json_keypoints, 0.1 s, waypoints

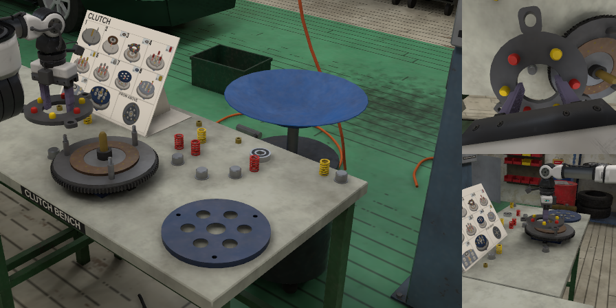R 512 441 149, -1 -1 -100, 53 -85 0, 61. Base. Camera 24 -1022 820, 51 72 -48, 82 -57 1
{"arm": {"points": [512.9, 441.8, 268.6, 490.6, 475.5, 148.5, 533.7, 406.3, 148.7]}, "base": [0.0, 0.0, 0.000]}

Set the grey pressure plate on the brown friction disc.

{"arm": {"points": [529.1, 388.0, 281.7, 507.5, 428.9, 161.5, 551.0, 346.0, 161.9]}}
